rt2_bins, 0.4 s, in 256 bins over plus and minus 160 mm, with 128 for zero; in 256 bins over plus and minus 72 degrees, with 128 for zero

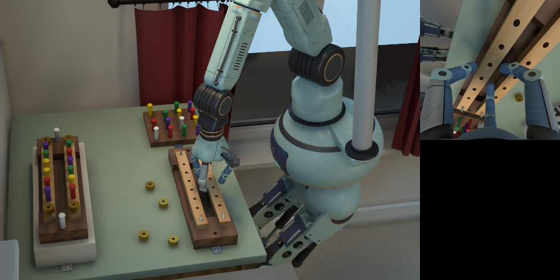R 310 198 60, -1 0 -100, 100 -1 -1, 45, tips 0 -35 146, 25 14 145, -24 15 145. Base. Camera 659 1476 1155, -21 -78 -59, -97 22 5

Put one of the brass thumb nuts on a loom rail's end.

0 162 150 140 128 128 146 184 128 133 128 126 127 129 130 127 129 128 128 128
